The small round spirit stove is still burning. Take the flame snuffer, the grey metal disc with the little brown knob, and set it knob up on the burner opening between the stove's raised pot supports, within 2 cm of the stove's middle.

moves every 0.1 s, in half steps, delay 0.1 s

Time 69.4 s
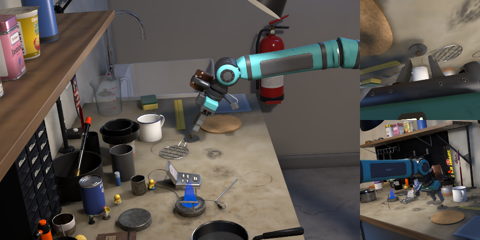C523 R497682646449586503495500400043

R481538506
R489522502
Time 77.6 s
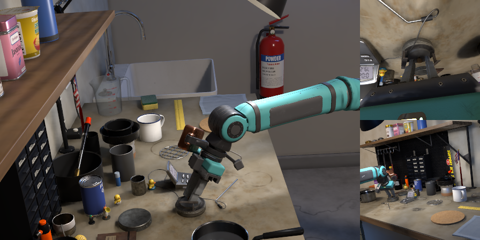C523 R489684535450585480537500407027

R507462505
R513438507
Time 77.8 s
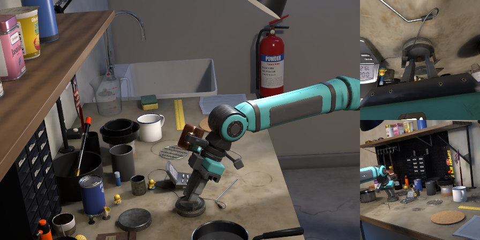C523 R489683535450585480537500407027

R522416510
R538402518
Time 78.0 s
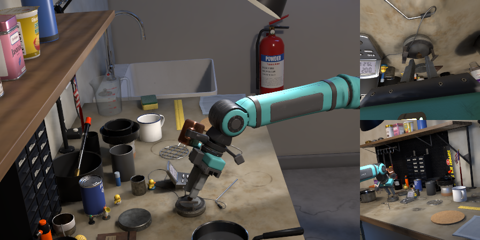C523 R490679535450585480537500407027

R555400524
R574404530
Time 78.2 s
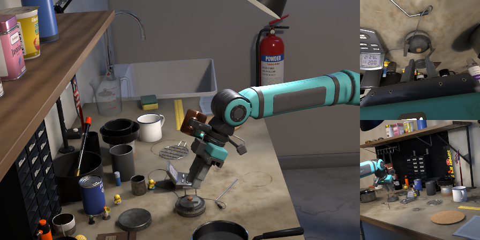C523 R493671536450585480537500407027

R582416533
R576430531
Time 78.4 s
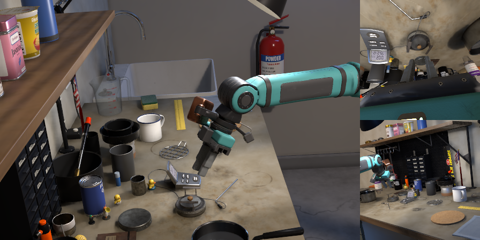C523 R498664538450584480537500407027

R561448526
R539468516
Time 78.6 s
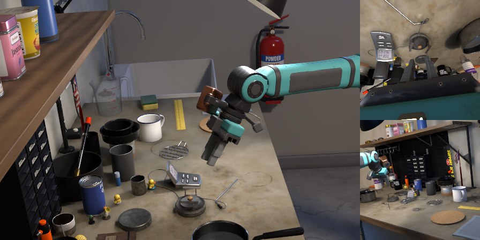C523 R505658541450584480537500407027

hold
hold
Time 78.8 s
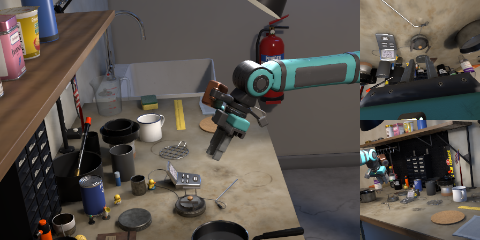C523 R508656542450584480537500407027

hold
hold
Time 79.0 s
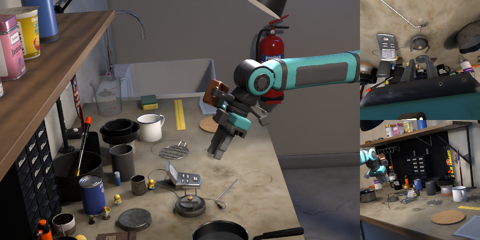C523 R508656542450584480537500407027

R501496503
hold
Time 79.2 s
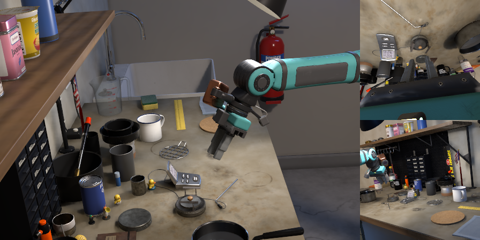C523 R508656542450585480537500407027

hold
hold
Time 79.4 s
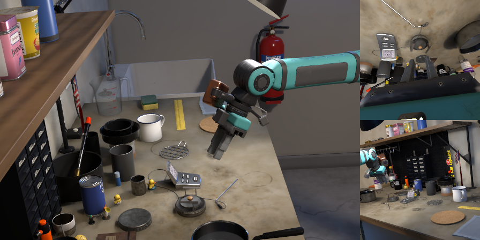C523 R508656542450585480537500407027

hold
hold
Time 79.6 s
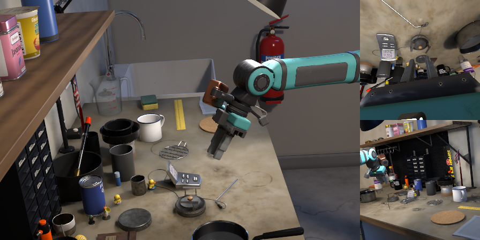C523 R508656542450585480537500407027

hold
hold
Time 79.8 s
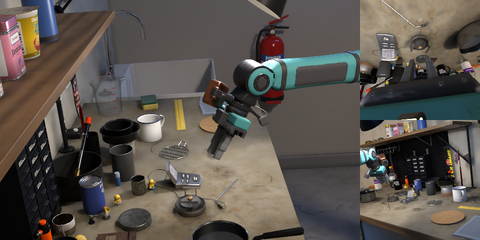C523 R508656542450585480537500407027

hold
hold
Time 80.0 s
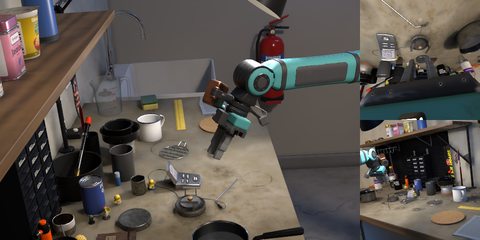C523 R508656542450585480537500407027

hold
hold
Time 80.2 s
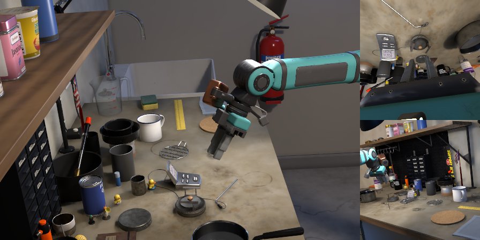C523 R508656542450585480537500407027

done
